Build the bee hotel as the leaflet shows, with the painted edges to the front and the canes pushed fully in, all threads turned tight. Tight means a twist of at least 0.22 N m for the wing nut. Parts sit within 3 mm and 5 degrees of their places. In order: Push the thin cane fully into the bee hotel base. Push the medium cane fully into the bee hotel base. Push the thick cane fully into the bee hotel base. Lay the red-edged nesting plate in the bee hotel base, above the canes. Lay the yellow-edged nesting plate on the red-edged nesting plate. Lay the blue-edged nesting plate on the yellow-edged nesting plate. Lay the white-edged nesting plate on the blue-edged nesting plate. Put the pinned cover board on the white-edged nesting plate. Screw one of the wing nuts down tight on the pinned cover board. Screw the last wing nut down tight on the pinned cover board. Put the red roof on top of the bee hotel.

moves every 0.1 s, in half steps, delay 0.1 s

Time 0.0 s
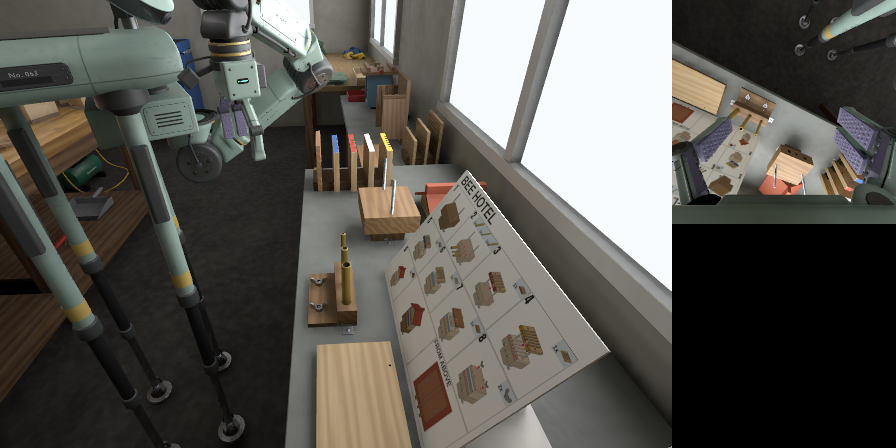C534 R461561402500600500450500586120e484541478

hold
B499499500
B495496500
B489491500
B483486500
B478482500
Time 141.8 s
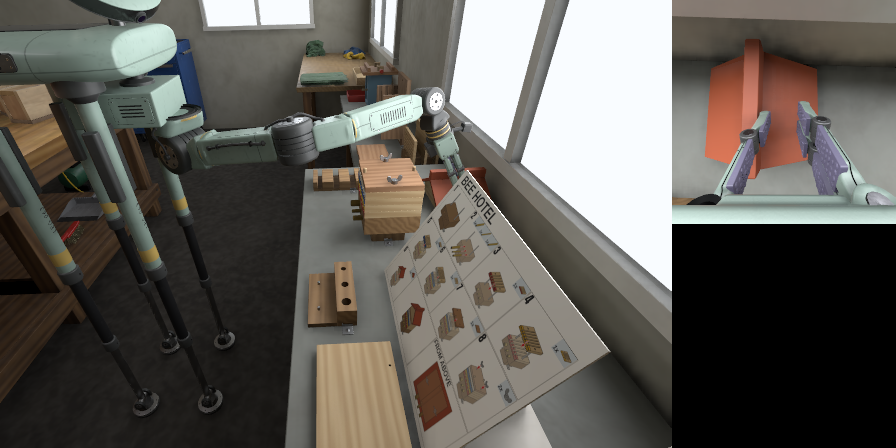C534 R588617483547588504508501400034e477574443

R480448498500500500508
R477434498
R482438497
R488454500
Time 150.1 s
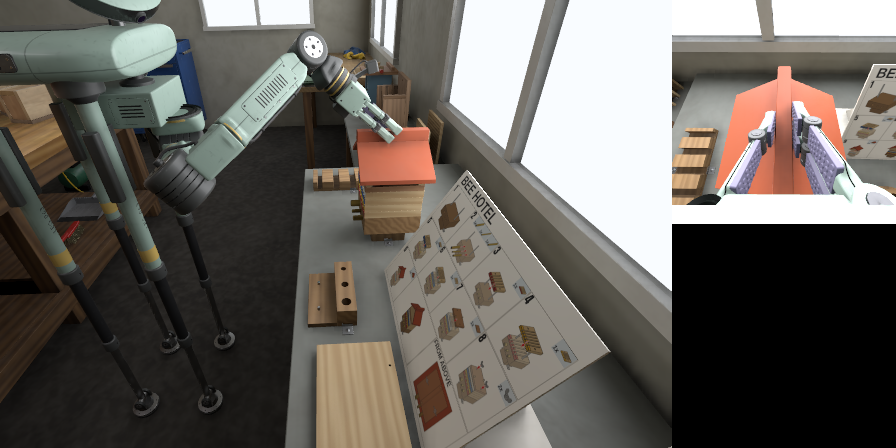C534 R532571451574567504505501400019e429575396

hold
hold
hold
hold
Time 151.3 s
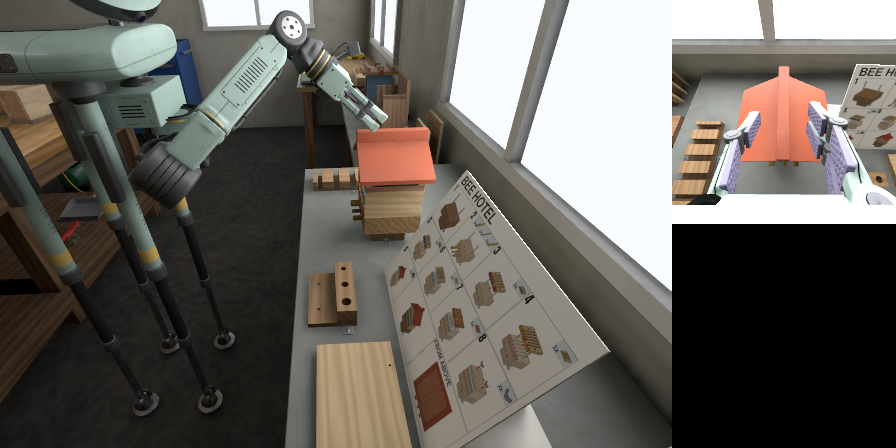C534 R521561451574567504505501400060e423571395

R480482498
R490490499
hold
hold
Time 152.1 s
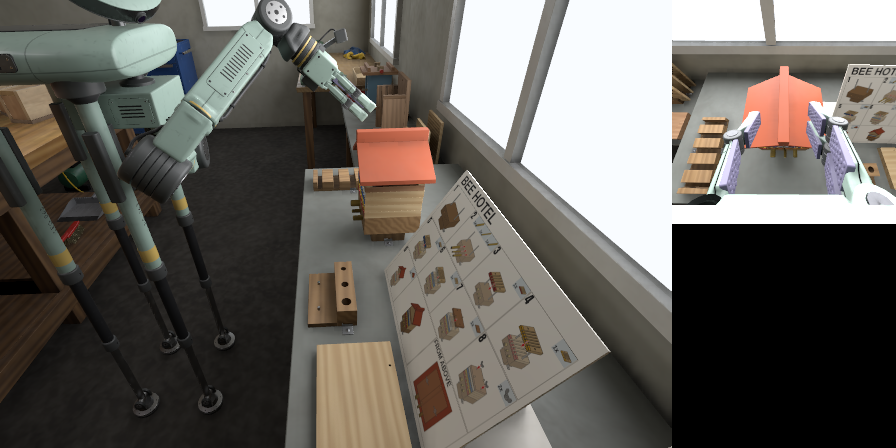C534 R515556451574567504505501400060e420568394

hold
hold
hold
hold
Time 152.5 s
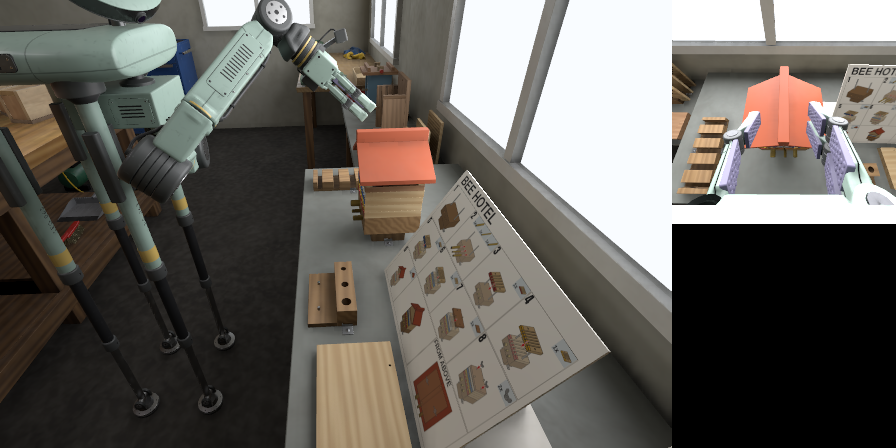C534 R515556451574567504505501400060e420568394

done
